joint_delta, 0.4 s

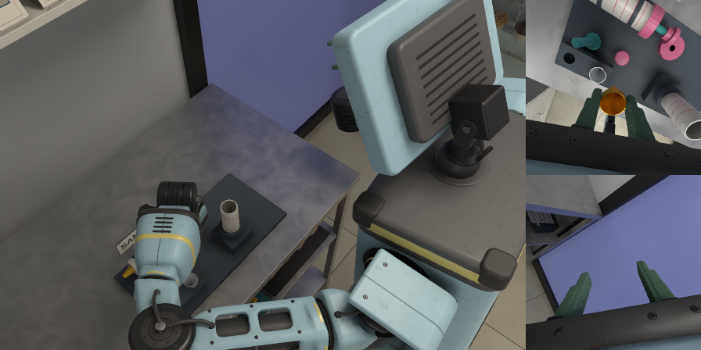R joints 73 -5 93 98 0 -106 -172, 503 -511 176, 89 23 -38, 43 -18 89, 66. L joints 105 51 -106 108 -88 79 -113, 427 257 170, 0 0 -100, 18 -98 0, 34. Torso joints 520. Base. Camera -29 592 1182, 35 -48 -80, -81 -58 -1

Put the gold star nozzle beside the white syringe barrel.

R499500500499500500500500 L527381540480549536594466 B500500500
